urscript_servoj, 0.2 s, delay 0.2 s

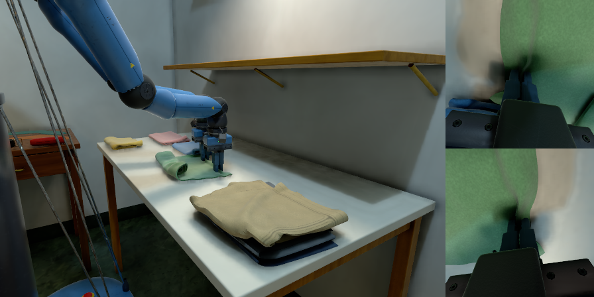R joints -15 22 62 0 -83 -65, 550 -89 16, 1 0 -100, 98 -18 1, 7. L joints -18 30 49 0 -79 -83, 575 59 16, 1 0 -100, -98 19 -1, 6. Torso joints 746. Base. Camera 16 -956 350, 52 82 -25, 84 -54 0
servoj([-0.2632, 0.3918, 1.0740, -0.0006, -1.4552, -1.1300]) # right
rq_move(236) # right
servoj([-0.3073, 0.5242, 0.8582, -0.0014, -1.3749, -1.4498]) # left
rq_move(239) # left
set_torso([0.746])
set_base([0.000, 0.000, 0.0000])

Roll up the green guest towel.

servoj([-0.2686, 0.3502, 1.1603, -0.0132, -1.4952, -1.1148]) # right
rq_move(234) # right
servoj([-0.3119, 0.4583, 0.9869, 0.0024, -1.4180, -1.4458]) # left
rq_move(235) # left
